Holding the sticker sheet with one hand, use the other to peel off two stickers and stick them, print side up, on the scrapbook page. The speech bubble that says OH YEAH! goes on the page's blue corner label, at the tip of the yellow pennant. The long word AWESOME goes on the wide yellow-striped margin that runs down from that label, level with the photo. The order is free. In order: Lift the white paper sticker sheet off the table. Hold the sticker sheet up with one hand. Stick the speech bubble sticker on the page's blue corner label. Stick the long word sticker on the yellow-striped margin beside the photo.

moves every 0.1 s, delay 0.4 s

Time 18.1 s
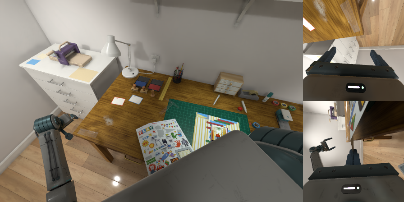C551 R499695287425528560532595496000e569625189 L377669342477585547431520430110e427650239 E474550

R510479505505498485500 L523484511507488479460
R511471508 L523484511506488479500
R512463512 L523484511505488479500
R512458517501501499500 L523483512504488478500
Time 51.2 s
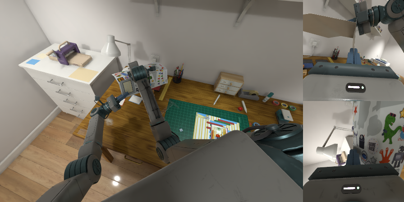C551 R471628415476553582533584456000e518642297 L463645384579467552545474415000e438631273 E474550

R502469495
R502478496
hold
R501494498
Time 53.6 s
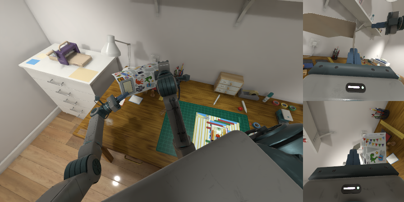C551 R515604389501527596514595473000e542653279 L463645384579467552545474415000e438631273 E474550

R548559474493514503500
R546560475493512503500
R545561476492511503500
R544560477492510502500
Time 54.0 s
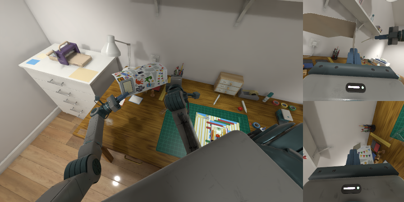C551 R532617379518530594503595469000e558655266 L463645384579467552545474415000e438631273 E474550

R544558477491509502500
R544557477491508502500
R544555477490507502500
R545554476490506502500
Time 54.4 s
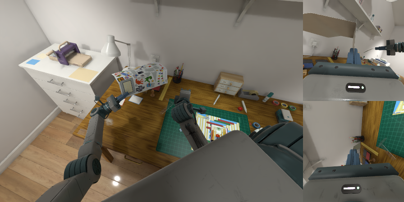C551 R547636372529538588495592461000e576652255 L462645384579467552545474415000e438631273 E474550

R546553475489506502500
R548551473489506503500
R547548473489506503500
R542541476490505503500
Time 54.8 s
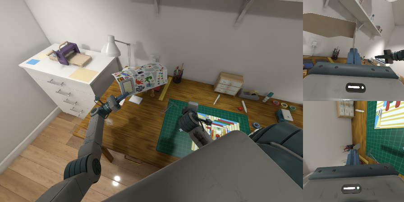C551 R560655365536547581489588453000e593646249 L462645384579467552545474415000e438631273 E474550

R534532480492504502500
R522520486494503502500
hold
hold
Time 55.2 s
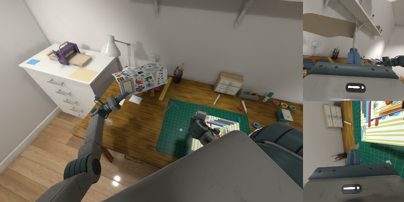C551 R575671358539557572484582445000e609636247 L462645384579467552545474415000e438631273 E474550

hold
hold
hold
hold
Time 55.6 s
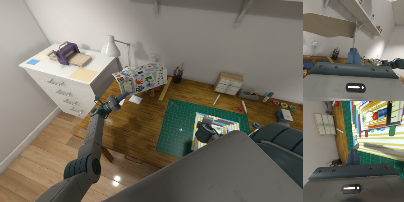C551 R583680353540563566480577439000e617630247 L462645384579467552545474415000e437631273 E474550

hold
R499498499
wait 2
R500506499
R500514498500499500500
R500522494
R498525488
R496524482
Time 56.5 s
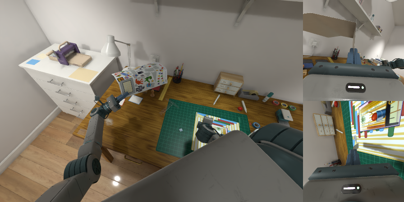C551 R584680353540564566479576439000e617630247 L462645384579467552545474415000e438631273 E474550

R493523478
R492521477
R492522478
R494523480
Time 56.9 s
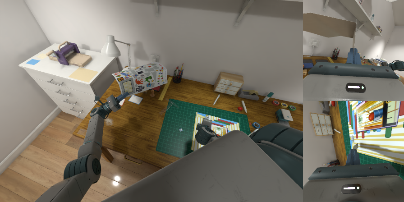C551 R584686352540564566480576439000e614632244 L462645384579467552545474415000e437631273 E474550

R495523483
R496522487
R496520490
R497520492
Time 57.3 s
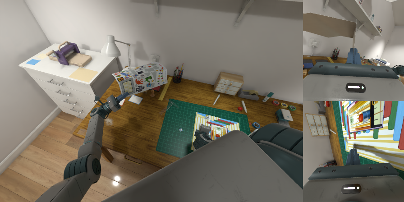C551 R582693346540564566480576439000e608635236 L462645384579467552545474415000e438631273 E474550

R498517494499500500513
R501512495494501501500
R503505497488502502522
R504501499483502503500
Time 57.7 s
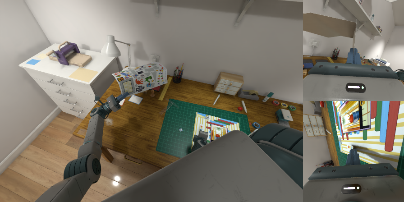C551 R580701341540564566480576439000e603637231 L462645385579467552545474415000e438631273 E474550

R504501500480502504524
R502500501479502504500
R501501501478502504509
R501501501478502503500
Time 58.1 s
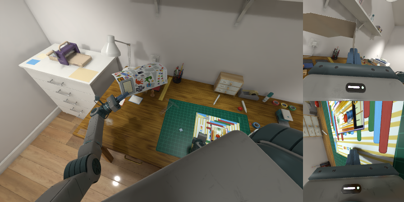C551 R580705340540567563479574436007e601638232 L462645385579467552545474415000e438631274 E474550

R501502500477502503503
R501502500478502503500
R501503499478502503500
R500503498478502503500
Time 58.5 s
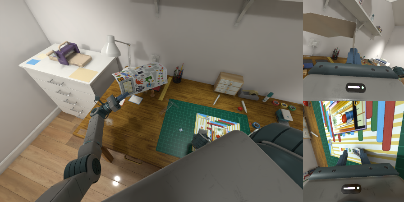C551 R581705341538580546475557422038e606637241 L462645385579467552545474415000e438631273 E474550

R499503497478501503500
R499503496478501503500
R499503496479501503500
R499502496479501503500
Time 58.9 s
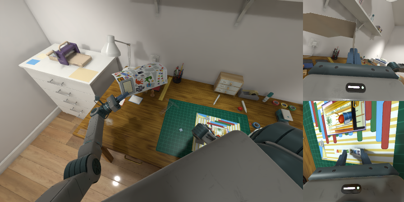C551 R582706341536590525472536411041e608637252 L462645385579467552545474415000e438631273 E474550

R499500496480500503500
R499500497485500502500
R500500497
R500500498496500501500
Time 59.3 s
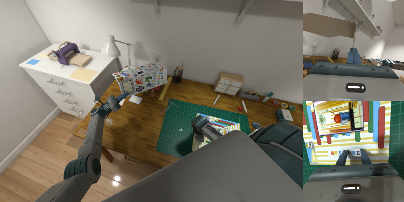C551 R582708340534594503470514406041e607638261 L462645384579467552545474415000e438631273 E474550

R500500498499500500509
R499500497
R499500495500500500516
R498500493
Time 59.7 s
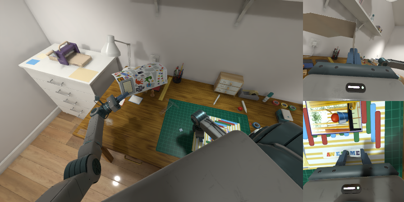C551 R581708339531594486469496405041e605639268 L462645384579467552545474415000e438631273 E474550

R498500493500500500514
R498500492
R498500492
hold
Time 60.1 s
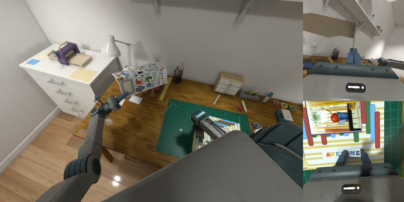C551 R581708339531594485469495405051e605639268 L462645384579467552545474415000e438631273 E474550

R499499496499500500514
R500493499
R502488504500500500500
R506488515502500500500
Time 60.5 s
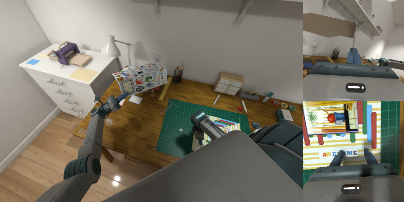C551 R581708337531594485469495405066e605639266 L462645384579467552545474415000e438631273 E474550

R510492526504500499500
R512498532504500499500
R511502531504500499500
R508505522
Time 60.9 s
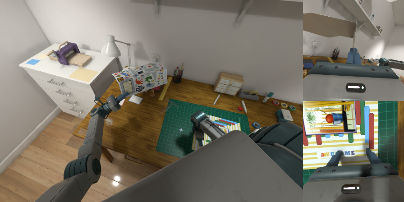C551 R581707337531594485469495405080e605639267 L462645384579467552545474415000e438631273 E474550

R505508512
R502507504
R500506500
hold
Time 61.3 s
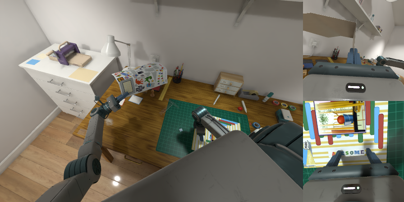C551 R584706345532594488469498405080e606638272 L462645384579467552545474415000e438631273 E474550

hold
hold
hold
R500490499 L491499490496499497500
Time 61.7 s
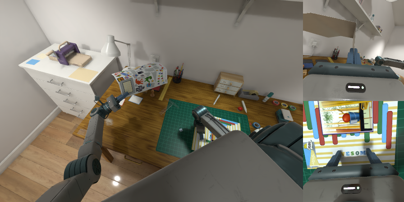C551 R585709348532594489469499405080e604639274 L462645384579467552545474415000e438631273 E474550

R500478499 L482498480492498494500
R502464499 L471499466486497491500
R505455498 L465498456483497489500
R513450497 L465498450480496487500
R523448497 L470498448479496486500
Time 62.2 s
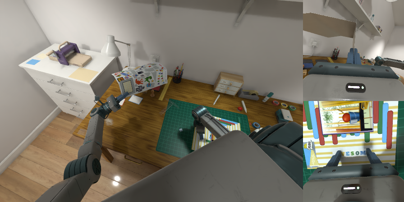C551 R585709349532594489469500405080e604639274 L462645384579467552545473415000e438631273 E474550

R532448497 L478498447479496485500
R537449496 L484499446479496485500
R535454496 L487499445479496486500
R529461496 L487499444479496486500
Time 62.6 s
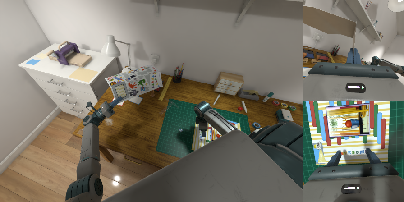C551 R586697349532594490470500405080e612633276 L452646373574469560544455423000e440643256 E474550

R518473497 L487500445480496486500
R509484498 L488502446480496485500
L493509450479496485500
L498516455479497485500
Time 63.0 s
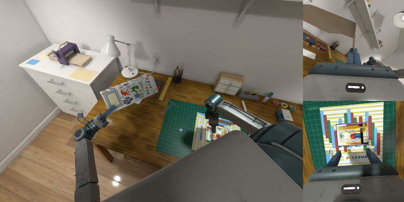C551 R597682348532594490470500405080e630612281 L446646357566474570539432438000e445651235 E474550

L505527461479498485500
L510535466480499485500
L514542470481500486500
L516545472482500487500
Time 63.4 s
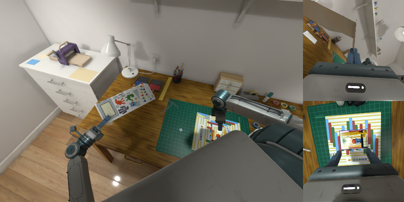C551 R601675348532594489470500405080e638598286 L443647341560482578529414458000e449655216 E474550

L517546473485500489500
L518545473489500492500
L518544473492500494500
L518544473493500495500
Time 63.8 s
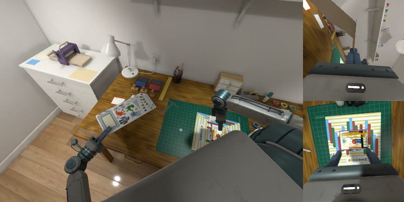C551 R601675348532594489470500405080e638597286 L445656330556491582516404479000e453655203 E474550

L517543474494500495500
L516542476494500495500
L514541478
L512538481
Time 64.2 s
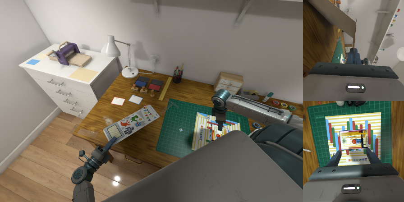C551 R601675348532594489470500405080e638597286 L450671322555497583505400493000e458654196 E474550

L511537484
L509536486
L508534488
L506530490
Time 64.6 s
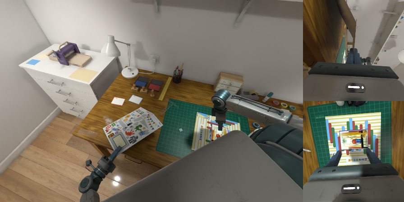C551 R601675348532594489470500405080e638598286 L455685314555500584500400499000e461653192 E474550

L504528492
L503526493
L503526494
L503524494
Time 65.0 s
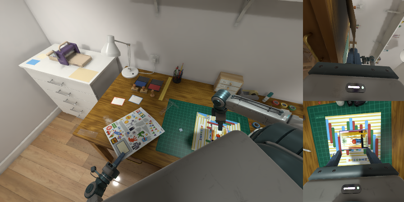C551 R601675348532594489470500405080e638598286 L459696310555500584500400500000e461653192 E474550

L502517496
hold
hold
hold
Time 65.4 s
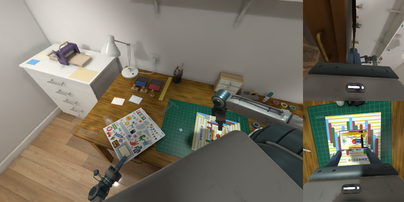C551 R601675348532594489470500405080e638598286 L460705308555500584500400500000e459653194 E474550

hold
hold
hold
L500500499
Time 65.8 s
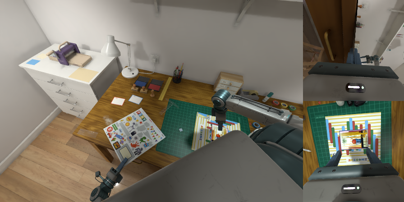C551 R601675348532594489470500405080e638598286 L461710307555500584500400500000e458654196 E474550

hold
hold
hold
L499499499500500500540
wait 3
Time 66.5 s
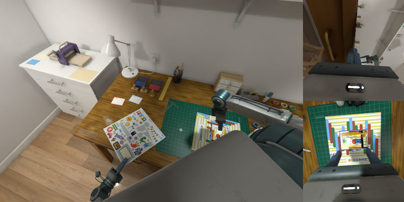C551 R601675348532594489470500405080e638598286 L461710307555500584500400500000e458654196 E474550

hold
hold
hold
hold
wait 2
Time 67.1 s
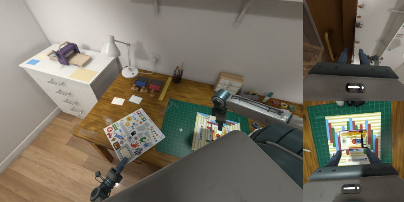C551 R601675348532594489470500405080e638598286 L460710307555500584500400500040e457654196 E474550

L499499498
L493499489
L486499478
L478499467
L474499460
L473499459
L476499462
L483499473
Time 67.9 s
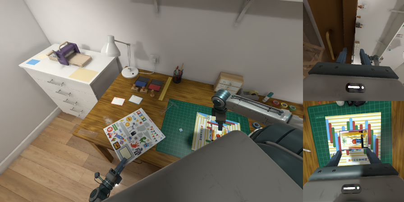C551 R601675348532594489470499405080e638598286 L459710305555500584500400500040e457654194 E474550

hold
L496499494
hold
hold
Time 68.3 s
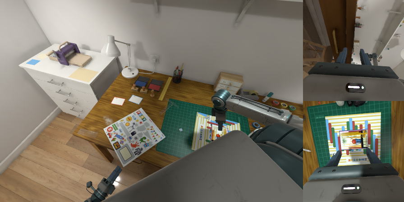C551 R602675348532594489470500405080e638598286 L451710293555500584500400500040e452653184 E474550

hold
hold
hold
hold
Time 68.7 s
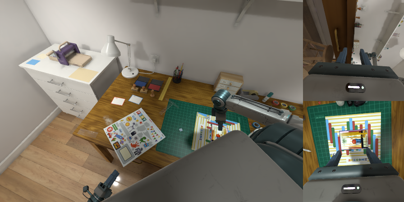C551 R602675348532594489470500405080e638598286 L449710290555500584500400500040e450652182 E474550

hold
hold
hold
hold
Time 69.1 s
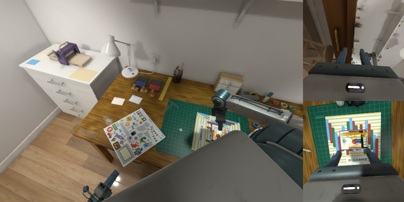C551 R601675348532594489470500405080e638598286 L449710290555500584500400500040e450652182 E474550

hold
hold
hold
hold
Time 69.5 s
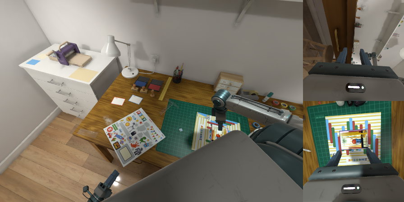C551 R601675348532594489470500405080e638598286 L449710290555500584500400500040e450652182 E474550

done
